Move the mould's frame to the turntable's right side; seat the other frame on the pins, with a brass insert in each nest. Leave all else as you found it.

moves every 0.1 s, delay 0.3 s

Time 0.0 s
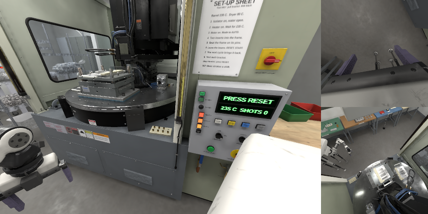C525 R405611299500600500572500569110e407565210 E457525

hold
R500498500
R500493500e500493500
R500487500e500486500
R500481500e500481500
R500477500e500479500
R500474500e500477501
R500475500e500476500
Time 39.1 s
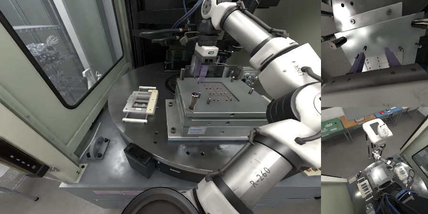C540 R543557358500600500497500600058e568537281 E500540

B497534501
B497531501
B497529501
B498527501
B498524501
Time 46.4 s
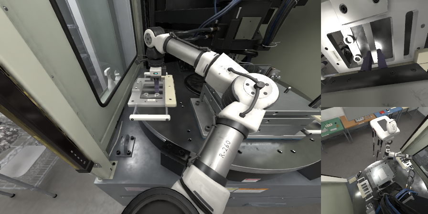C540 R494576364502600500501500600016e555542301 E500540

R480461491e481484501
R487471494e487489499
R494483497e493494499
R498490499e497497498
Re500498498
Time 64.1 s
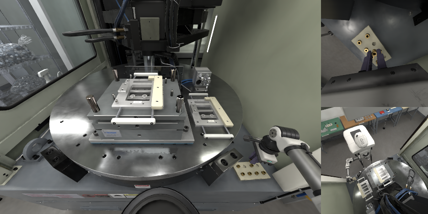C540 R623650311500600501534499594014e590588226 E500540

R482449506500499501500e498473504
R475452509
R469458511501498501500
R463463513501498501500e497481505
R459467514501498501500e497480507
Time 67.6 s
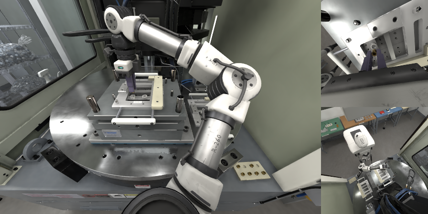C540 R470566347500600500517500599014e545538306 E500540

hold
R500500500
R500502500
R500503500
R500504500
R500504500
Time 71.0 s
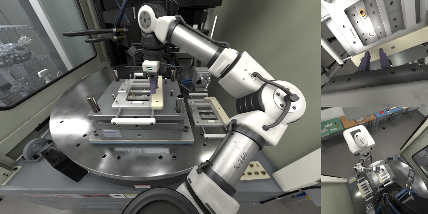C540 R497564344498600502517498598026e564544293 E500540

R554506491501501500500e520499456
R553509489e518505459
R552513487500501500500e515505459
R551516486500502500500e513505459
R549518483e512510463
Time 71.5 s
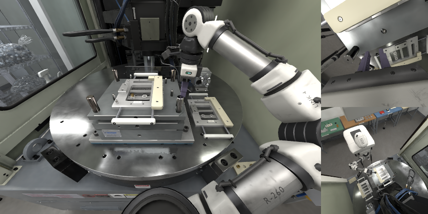C540 R527566340497600505518496598026e578547272 E500540

R547522482499502499500e509509462
R546525481499503499500e506507461
R546526480499503499500e506512464
R545526479499502499500e503508466
R545526480499502499500e499502466
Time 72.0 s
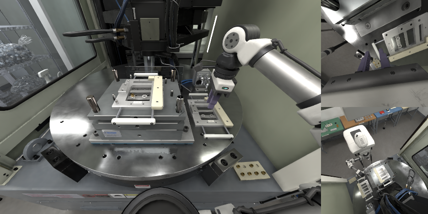C540 R554576332497600504520496598026e585552251 E500540

R544526480499503499500e500507471
R544526480499503499500e502516476
R545526480499503499500e502517479
R545526479499503499500e501516480
R544526479499502499500e501517483
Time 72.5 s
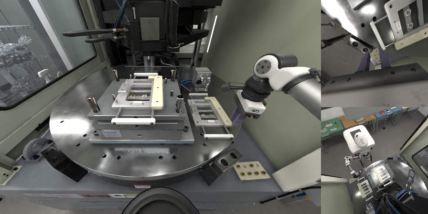C540 R576588322498600503525498597026e586556232 E500540

R543527480499502499500e501517486
R541530482499503499500e501517488
R537532484e501517490
R532535485500502499500e501518492
R527537488e501518494
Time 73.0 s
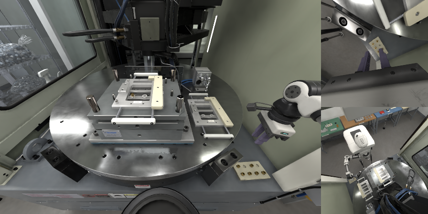C540 R601603311499600501529499596026e587566222 E500540

R521539490499501500500
R516540493499501500500
R512541495500501499500
R508540497e500519497
R504539498e500516498
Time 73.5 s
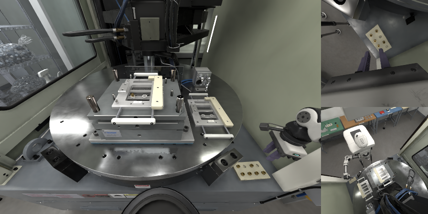C540 R620624303499600500533500594026e588576218 E500540

R502539499e500522501
R501539500e499528501
R501538500e499523502
R500535500
R500527500
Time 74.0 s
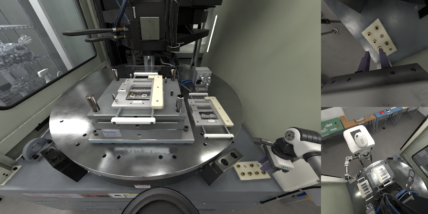C540 R624646301500600500534500594026e588587217 E500540

R500517500
R500507500
hold
hold
R500505500
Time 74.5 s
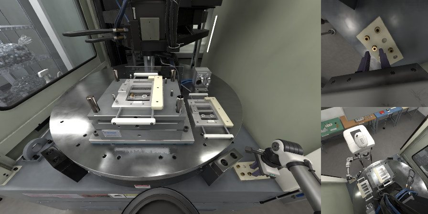C540 R624662301500600500534500594026e587597218 E500540

R501510500
R500513500
R500513500
R500511500
R500509500
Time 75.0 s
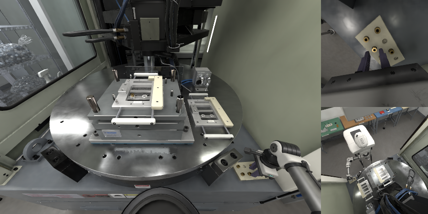C540 R624664301500600500534500594026e587599218 E500540

R500505500
R500502500
hold
hold
R500500500500500500474
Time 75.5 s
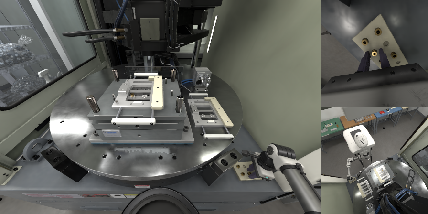C540 R624670301500600500534500594026e587602219 E500540

hold
hold
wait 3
R500499500
R500494500
R500487500
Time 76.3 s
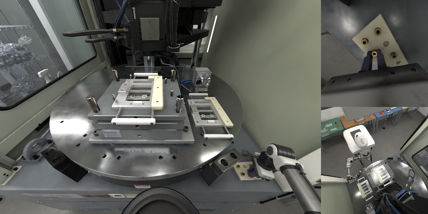C540 R624670301500600500534500594014e587602219 E500540

R500478500e502486498
R500469500e503481499
R500458500e503479500
R500450500e502474498
R499445500
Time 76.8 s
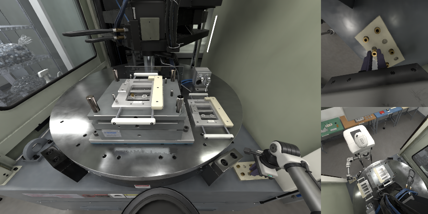C540 R624663301500600500534499594014e587599218 E500540

R498445500
R495446502
R490447505e500473503
R482449508500499501500e500471506
R475452511e499473506
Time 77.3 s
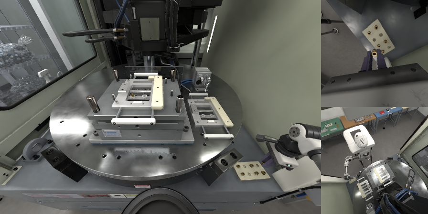C540 R623635301500600500534499594014e588585217 E500540

R469458514500498501500e498471507
R463463517501497501500e496466507
R459468519501498501500e496472508
R457472520501498501500e498480512
R456473520501497502500e499484514
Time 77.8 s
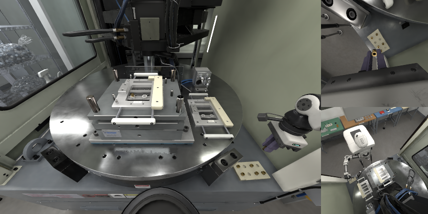C540 R611609307500600501531499595014e587570220 E500540

R456473520501497502500e499484517
R456473520501498501500e498484519
R455473520501498501500e497482521
R455474520501497501500e496482523
R456473521501497501500
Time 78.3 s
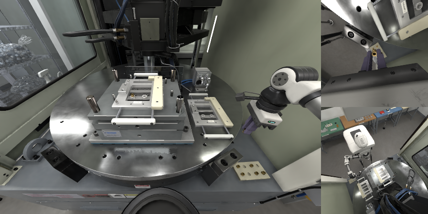C540 R587594317498600502527498596014e586558227 E500540

R456473521501497502500
R456473520e496489531
R455474519501498501500e497494535
R454475519501497501500e496497539
R454478518e493496539
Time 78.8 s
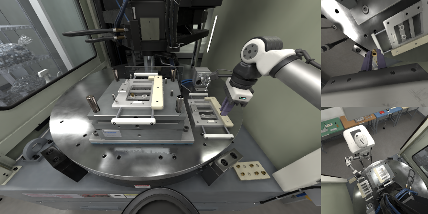C540 R562579328496600504522497597014e584548240 E500540

R453481517500498500500e490494539
R451484515
R450488513500499500500e484490536
R449491512499499500500
R449494511
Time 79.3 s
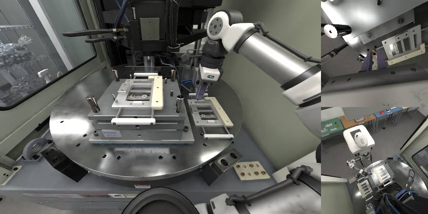C540 R537566338496600504518497598014e580545261 E500540

R449497509499500499500e477484528
R449499507e476491532
R449499507499500499500e475498537
R450501508499499499500e472496535
R452503507499500499500e472500534
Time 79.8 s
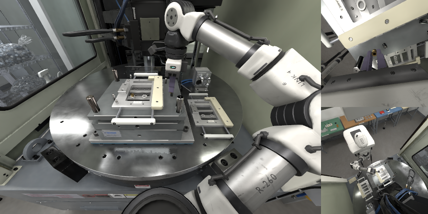C540 R509563343498600502518498598014e570538279 E500540

R457507505499500499500e475507533
R473513503
R489516502
R498511500
hold
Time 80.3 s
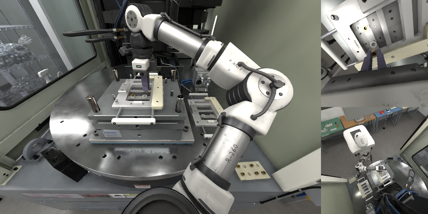C540 R484565347500600500517500599014e555538298 E500540

R500500500
hold
R500500500
R500502500
R500504501
R500505501
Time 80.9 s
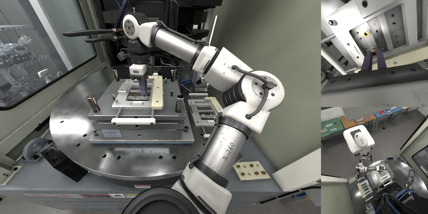C540 R482569347500600500517500599014e554540300 E500540

R500505500
hold
hold
hold
R500502500
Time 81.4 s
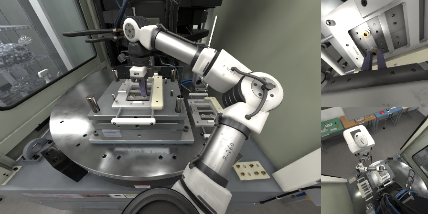C540 R482570347500600500517500599014e555541301 E500540

R500504500
R500504500
R500504500
hold
hold
R500502500500500500526
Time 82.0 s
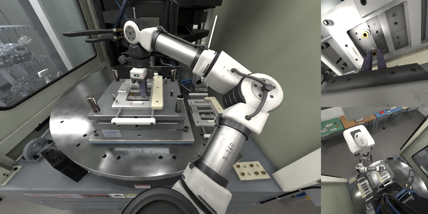C540 R482572347500600500517500599014e555542301 E500540

hold
hold
hold
hold
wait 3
R500496500
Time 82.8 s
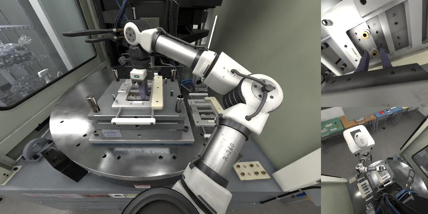C540 R482573347500600501517500599031e556542301 E500540

R500488500
R506482499e499492495
R518480498e507493488
R533485496e517500482
R544494495501500501500e527508477
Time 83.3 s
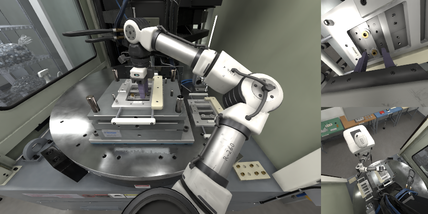C540 R483570347500600500517500599040e555541301 E500540

R549500494502500501500e531513474
R551501493502500501500e530515473
R551501493e527515472
R551501493501500501500e523507467
R550501492e520501462
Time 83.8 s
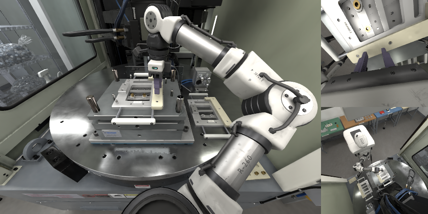C540 R501564345498600502517498599040e565543290 E500540

R550502489501500500500e518505464
R549503485e516504461
R548503481e514501457
R544503478e512503460
R541504478500500500500e507499459
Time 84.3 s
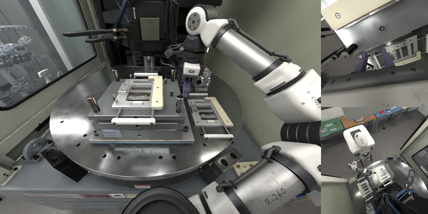C540 R528565340496600505517496598040e578548272 E500540

R534504481e504498465
R524502486e503502478
R514501492e503504489
hold
hold
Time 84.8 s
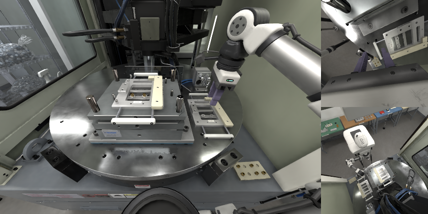C540 R550567330496600505517496598040e583548250 E500540

hold
R500500500
hold
hold
hold
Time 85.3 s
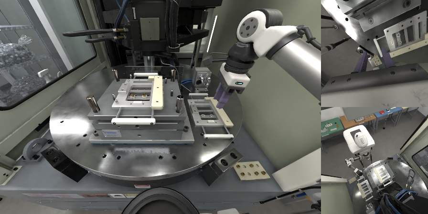C540 R555567327496600505517496598040e584549248 E500540

hold
hold
hold
hold
hold
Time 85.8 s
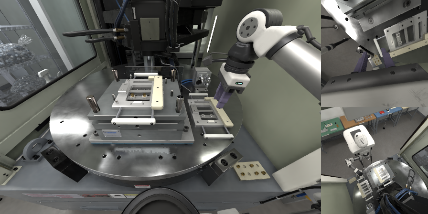C540 R555567327496600505517496598040e584549248 E500540

hold
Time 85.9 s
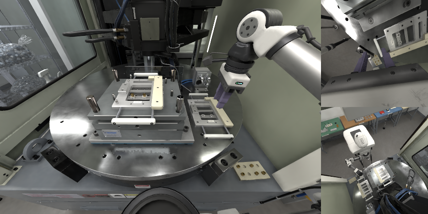C540 R555567327496600505517496598040e584549248 E500540

hold
hold
hold
hold
hold
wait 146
done
